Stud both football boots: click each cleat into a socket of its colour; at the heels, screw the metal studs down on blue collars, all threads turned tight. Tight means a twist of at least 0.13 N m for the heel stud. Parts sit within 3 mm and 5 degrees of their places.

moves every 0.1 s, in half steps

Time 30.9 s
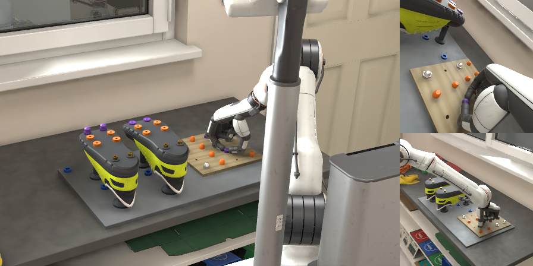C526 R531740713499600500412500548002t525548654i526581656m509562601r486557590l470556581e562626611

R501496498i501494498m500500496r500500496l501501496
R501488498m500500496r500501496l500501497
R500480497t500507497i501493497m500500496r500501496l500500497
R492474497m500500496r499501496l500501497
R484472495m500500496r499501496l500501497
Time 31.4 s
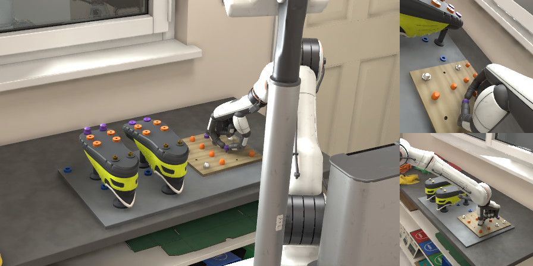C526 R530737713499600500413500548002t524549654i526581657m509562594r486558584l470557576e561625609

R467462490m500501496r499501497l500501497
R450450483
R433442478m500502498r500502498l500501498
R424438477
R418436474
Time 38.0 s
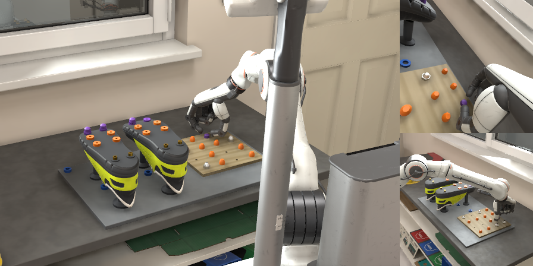C526 R516738738499600499412500548013t524543654i525591657m509562605r486557594l469555585e555645627

hold
hold
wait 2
R498498496
hold
hold
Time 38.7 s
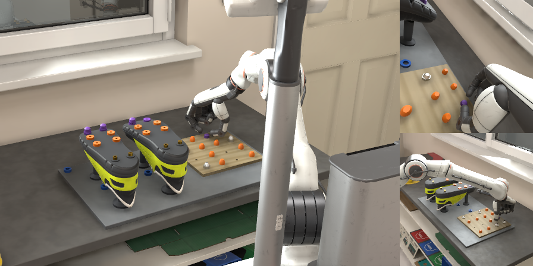C526 R516737738499600500412500548013t524543654i525591657m509562605r486557594l469555585e555644627

hold
R501508498t500505501i500495500
R501516498
R501512498t500504500i500495500
Rt500503500i501495500
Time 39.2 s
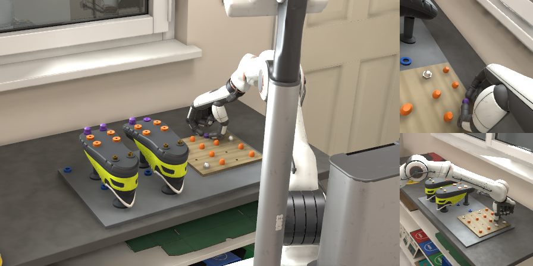C526 R516740738500600499412500548006t524547655i525586657m509562605r486557594l469555585e555645627

R501498498i500495500
Rt500502500
Rt500500499i500498499
Rt501502498i501496498m500500498r500500498l501501497
Rt501505497i501494497m500499495r500500496l501501496
Rt501506497i501494497r500500496
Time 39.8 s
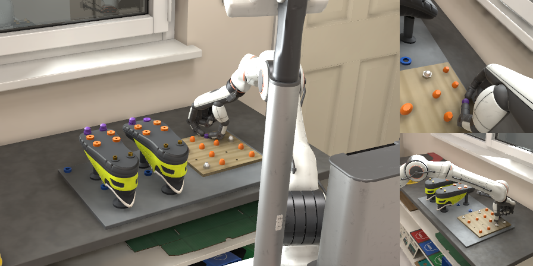C526 R516740738500600500412500548002t525549654i526582656m509562603r486557591l470556582e555645627

Rt500508497i501493497m500500495r500500496l501501496
Rm500500495r500500496
R500490500r500500496l501501497
R500482497t501507497m500500496r500501496l500501497
R495474494m500500496r500501496l500501497
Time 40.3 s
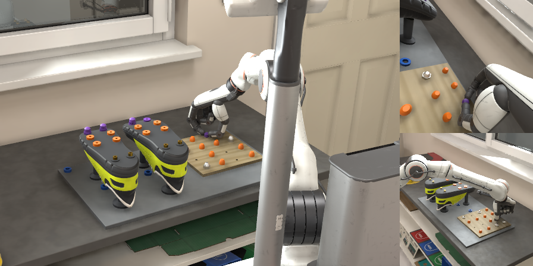C526 R516738738499600500413500548001t524549654i526582656m509562595r486558585l470557577e555645627

R487472487
R474466478m500501496r499501496l500501497
R461460465
R448450452
R437446444m500501499r500502499l500501499
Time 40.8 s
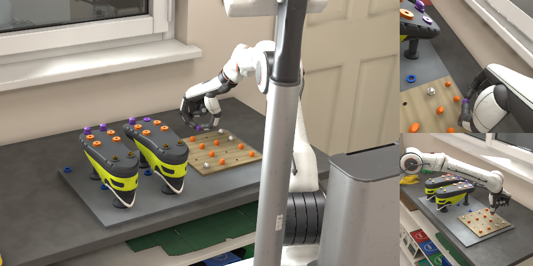C526 R508729731499600500413499548002t524549654i526582656m510563590r486559580l469559573e552636620

R434444441
R434446441
R434446441
R433444440
R433446440
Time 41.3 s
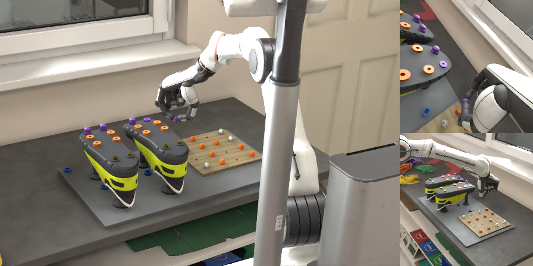C526 R489714715500600500413500549002t524549654i526582656m509564589r486560580l469560573e547624606

R434448441
R437452444
R444454449
R458464460
R469474471
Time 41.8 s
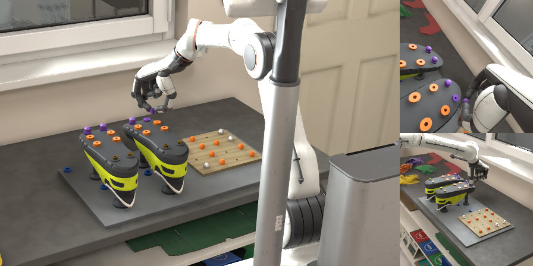C526 R474703702500600500413500549002t524549654i526582656m509564589r486560580l469560573e543618596

R484486485499498502500
hold
hold
hold
hold
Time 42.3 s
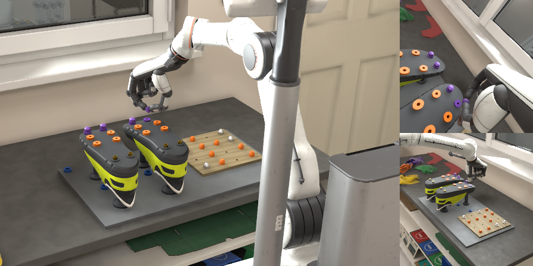C526 R471701700500600500412500548002t524549654i526582656m509564589r486560580l469560573e543618595

hold
hold
R504498498
hold
R503498500
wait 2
R499506492
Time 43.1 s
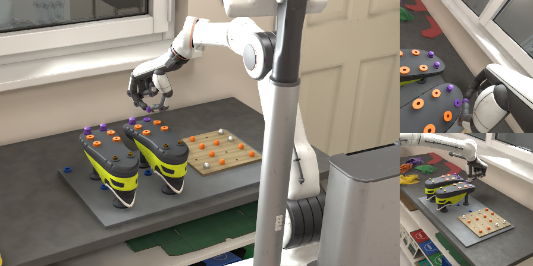C526 R471701700499600500412500548002t524549654i526582656m509564589r486560580l469560573e543618595

R495514486
R494516488500502500500
R496512492
R499510494
R501508496
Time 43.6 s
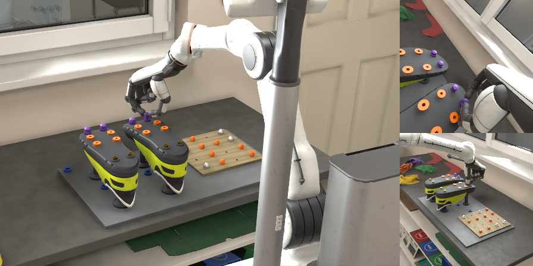C526 R470705698500600500413500549002t524549654i526582656m509564589r486560580l469560573e543617594

R501506498
R501506498
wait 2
R501502498t501505498i501495497
Rt500502499i500498499
Rt500499500i500501500
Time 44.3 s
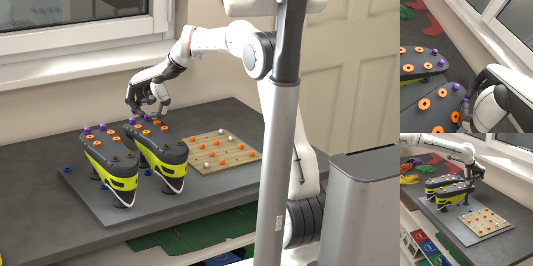C526 R470706698499600500413500549004t524548654i526583656m509564589r486560580l469560573e543617594

R501500498t500499500
R501498498t500498500i500502500
R501496498t500497500i500503500
R501486498t500494500i499507500m500499502r500499502l500499502
R504476501m500499508r500498506l500500504
R514480511t500498500m500499508r500499505l500498505
R525496527m499500509r500498509l501497508
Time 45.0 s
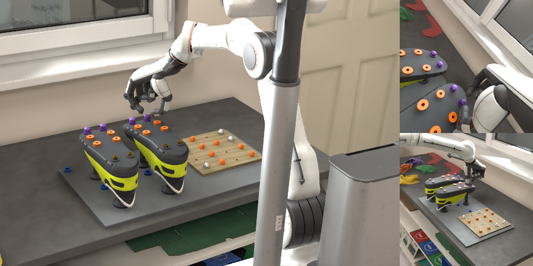C526 R471703699500600500413500549013t524542654i525590656m509562596r486559585l469559576e543617594

R540526544t500501501m499500508l501497505
R549552554500500500500m500500507r500499506l501498504
R554570560m500500503l501500502
R554576560m500500502r500500502l501500502
R551580558l501500502
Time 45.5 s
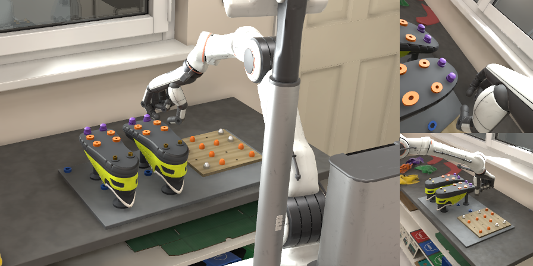C526 R483717713500600499412500548012t524543655i525591656m509562604r486557593l470556583e544625607

R548578553
R541570542l500500501
R529556531
R518544516
R506532505
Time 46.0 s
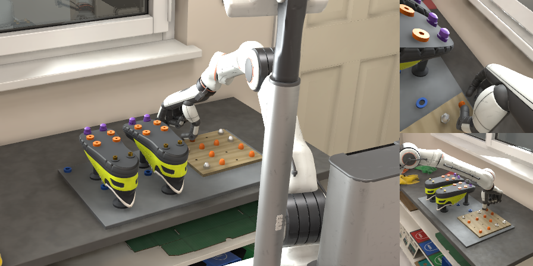C526 R493735723499600499412500548012t524543655i525591656m509562605r486557593l470556585e546634618

R501516498
hold
hold
R500498500
R500500500t500503500i500497500
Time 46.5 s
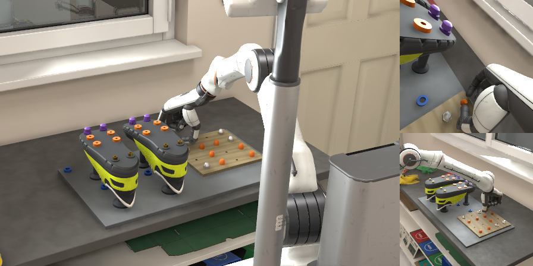C526 R493737723499600500413500548012t524543655i525591656m509562605r486557593l470556585e546635618

R498508499t500505500i500495500
R498514499
R500512497t500503500i500495500
Rt500502500i500495500
Rt500497500i500499500
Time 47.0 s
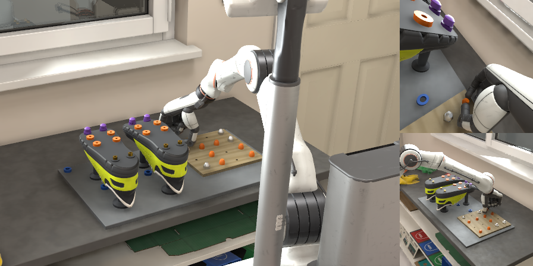C526 R492740723500600500413500548004t524548655i525584657m509562605r486557593l470556585e546636619

Rt500499499i500499499m500500499r500500499l500500499
Rt501502498i501497498m500500496r500500496l501500496
Rt501509497i501492497m500500495
Rm500500495r500500496l501501496
Rm500500495r500500496l501501496
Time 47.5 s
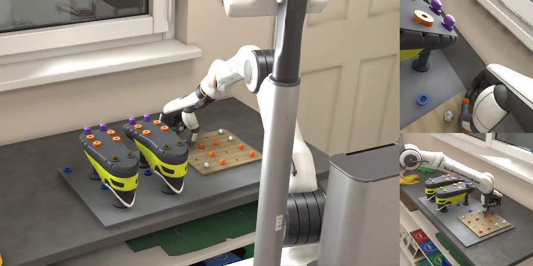C526 R492740723500600500413500548002t524549654i526582656m509562600r486557589l470556581e546636619

Rm500500496r500500496
R501496498i501493497m500500496r499501496l500501497
R501490498t501507497m500500496r499501496l500501497
R500480497m500500496r500501496l500501497
R498472496m500500496r500501496l500501497
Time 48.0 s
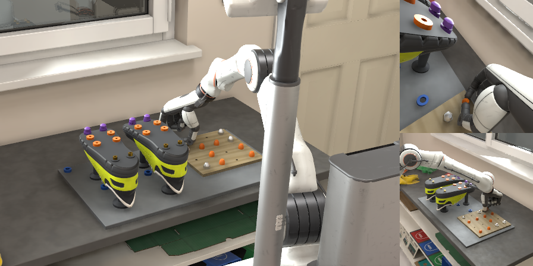C526 R492738723499600500413500548001t524549654i526582656m509562593r486557583l470558575e546635618

R493468492
R488452486m500501497r499502498l500501498
R480434477
R470416467
R462406458m500501500r500502499
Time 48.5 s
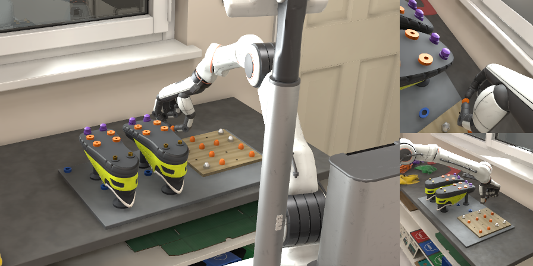C526 R488723719499600500413499549002t524549654i526582656m509563589r486559580l469559572e545628611

R456406453
R449414445
R442424437498498499500
R437432431
R431446429
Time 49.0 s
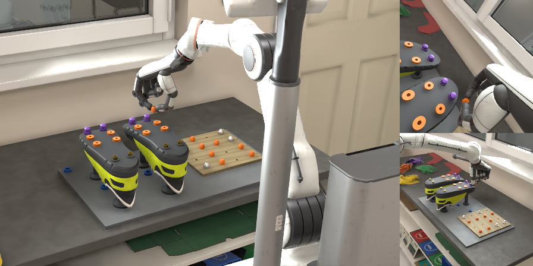C526 R473702704500600500412500548002t524549654i526582656m509564589r486561579l469559572e543619597

R428458423
R426474419
R424484418
R422496419
R422506419
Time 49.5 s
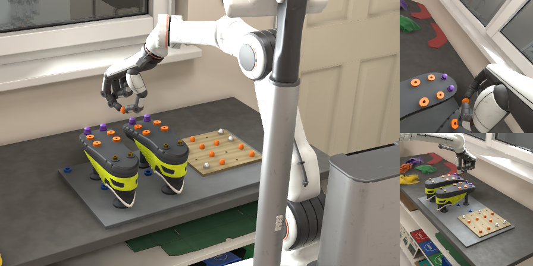C526 R452695683500600500412500548002t524549654i526582656m509564589r486561579l469559572e540614586

R427512421
R434514428
R449512442
R462508458
R483502476
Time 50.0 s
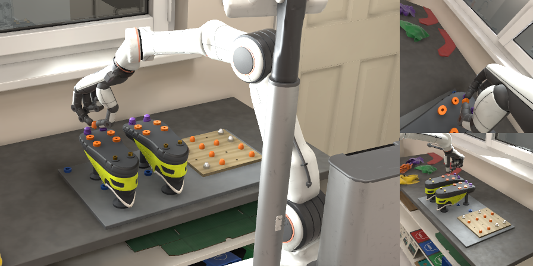C526 R435699666501600500412501548002t524549654i526582656m509564589r486561579l469559572e536613580

hold
hold
hold
R503498500
hold
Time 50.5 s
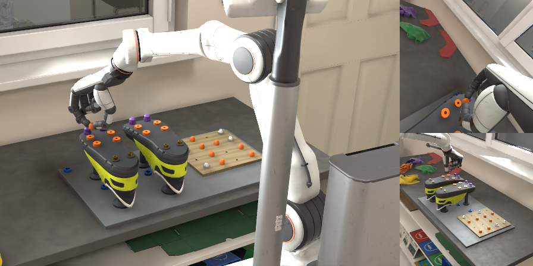C526 R435699665500600500412500548002t524549654i526582656m509564589r486561579l469559572e536613580

R501504496
R497512488
R495518486
R497514490
R501510496500500503500
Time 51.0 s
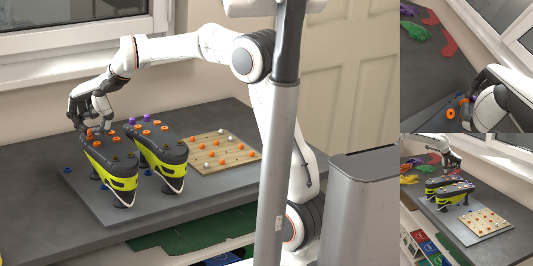C526 R433703663500600500412500548002t524549654i526582656m509564589r486561579l469559572e535613579

R502508497
R504506498
hold
hold
R503500500t500505498i501495498
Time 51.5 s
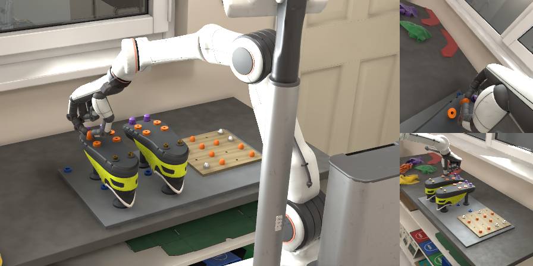C526 R433704662499600500412499548002t524549654i526582656m509564589r486561579l469559572e536613579

Rt500502499i500498499
Rt500499500i500501500
R501498498t500499500
Rt500498500i500502500
R503494500t500497500i499502500
R503484500t500494501i499507500m500499502r500499502l500499502
R506474499t500495500m500499508
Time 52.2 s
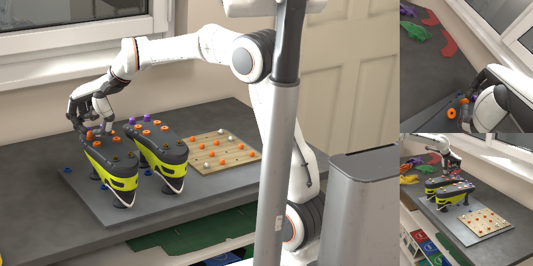C526 R433703663499600500412499548009t524545654i525586656m509563590r486560580l469559573e536613579

R519472502t500498500m500499508r500497508l501497507
R535474510m500500509r500498506l501498505
R561476520m500500508l501497505
R583478527m500500507r500500503l501498504
R595480531m500500503
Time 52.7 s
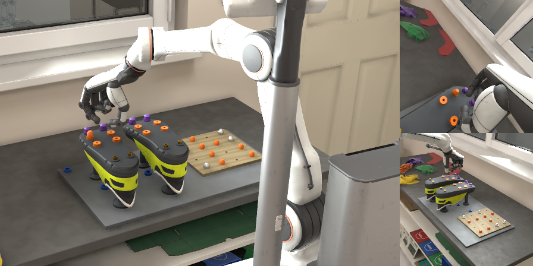C526 R445697666499600500412499548012t524543654i525591656m509562604r486558588l470555580e542610577

R604486533m500500502r500500503l501500503
R605494534r500500503
R607500535r500500503l500501502
R605506534r500500503
R604512533l500501501
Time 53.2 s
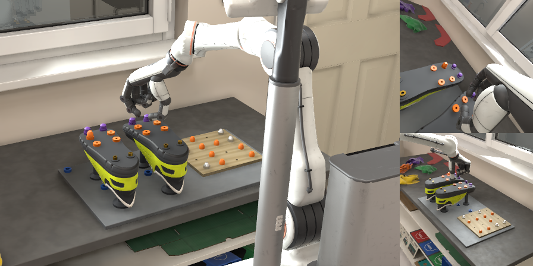C526 R473696675498600500412498548012t524543654i525591656m509562605r486558593l470555584e551608574

R603520534
R601526533
R599536532
R597542532r500499500
R591552530500500497500
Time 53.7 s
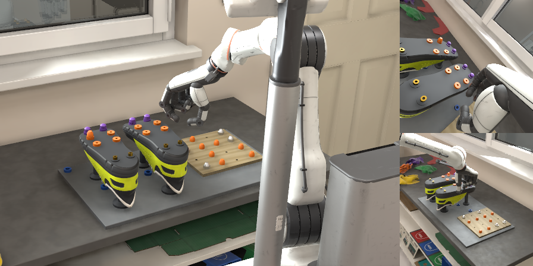C526 R500704684498600500412498548012t524543654i525591656m509562605r486557594l470555585e555609577

R586560529
R582570526
R574576522
R564578519
R552576518
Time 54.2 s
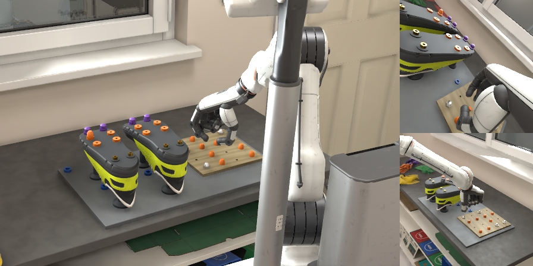C526 R519721691498600499412499548012t524543654i525591656m509562605r486557594l470555584e559612588

R539564512
R525548507
R516534502
R507528501
R501516498
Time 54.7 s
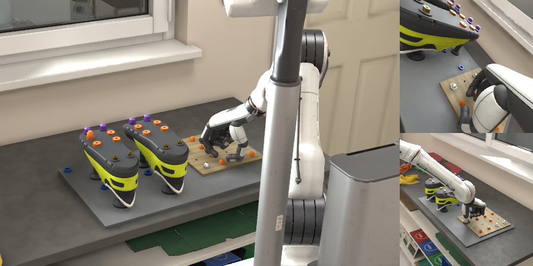C526 R527737694499600499412499548012t524543654i525591656m509562605r486557594l470555584e560616596

hold
hold
hold
hold
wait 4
R498506499501502498500t500505500i500495500
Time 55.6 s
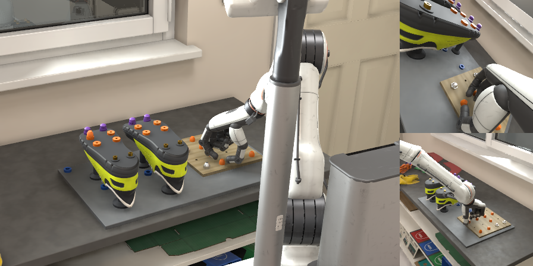C526 R527738694499600500412499548012t524543654i525591656m509562605r486557594l470555584e560616596

R498514499
R500512497i500495500
Rt500502500i500495500
Rt500497500i500495500
Rt500499499i500499499m499500499
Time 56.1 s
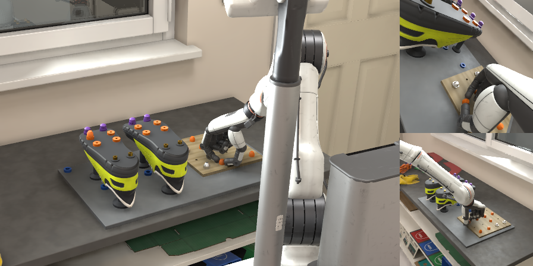C526 R527740693500600500413500549005t524546654i525583657m509562605r486557594l470555584e560616597

Rt501502499i501498498m500500496r500501497l501501497
Rt501509498i501493497m500499495r500500496l501501496
Rt501508498m500500495r500500496
Rm500500495r500500496l501501496
Rt500507498i501493497m500500496r500500496
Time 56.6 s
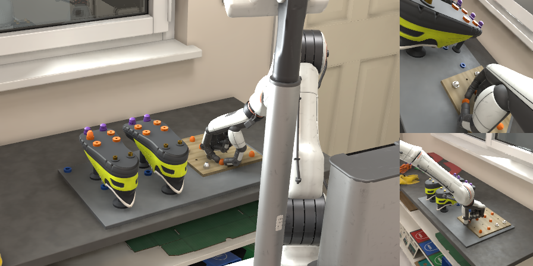C526 R527740693500600500413500549002t525549654i526582656m509562598r486557588l470557579e560616597

Rm500500496r499500496l500501497
R500490497m500500496r499501496l500500497
R498482499m500500496r500501496l500501497
R494476498t501507497m500500496r500501496l500501497
R488474496
